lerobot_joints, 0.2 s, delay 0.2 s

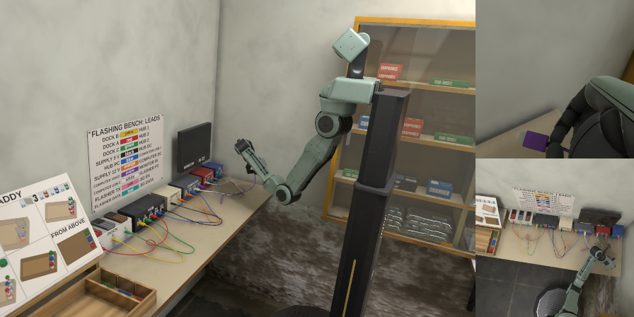R joints 14 20 101 -47 -110 110, 559 -292 113, 36 -31 -88, -71 -71 -4, 0, tips 22 45 129, 25 63 131, 8 53 80, -14 50 71. Torso joints 604. Base. Camera -286 1391 817, 47 -83 -31, -85 -51 7
{"j1.pos": 14.5, "j2.pos": 19.9, "j3.pos": 100.9, "j4.pos": -46.9, "j5.pos": -109.9, "j6.pos": 109.5, "grip.pos": 0, "thumb_x.pos": 22.5, "thumb_y.pos": 44.8, "thumb_z.pos": 128.6, "index_x.pos": 25.0, "index_y.pos": 62.9, "index_z.pos": 130.9, "middle_x.pos": 8.3, "middle_y.pos": 53.0, "middle_z.pos": 79.7, "ring_x.pos": -13.6, "ring_y.pos": 50.0, "ring_z.pos": 71.2, "t1.pos": 603.6, "forward.pos": 0.0, "left.pos": 0.0, "turn_left.pos": 0.0}

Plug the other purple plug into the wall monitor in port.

{"j1.pos": 9.9, "j2.pos": 22.8, "j3.pos": 105.3, "j4.pos": -40.2, "j5.pos": -106.0, "j6.pos": 95.5, "grip.pos": 0, "thumb_x.pos": 22.7, "thumb_y.pos": 48.7, "thumb_z.pos": 126.8, "index_x.pos": 25.5, "index_y.pos": 59.4, "index_z.pos": 129.1, "middle_x.pos": 8.3, "middle_y.pos": 53.0, "middle_z.pos": 80.4, "ring_x.pos": -13.6, "ring_y.pos": 50.4, "ring_z.pos": 70.6, "t1.pos": 603.7, "forward.pos": 0.0, "left.pos": 0.0, "turn_left.pos": 0.0}
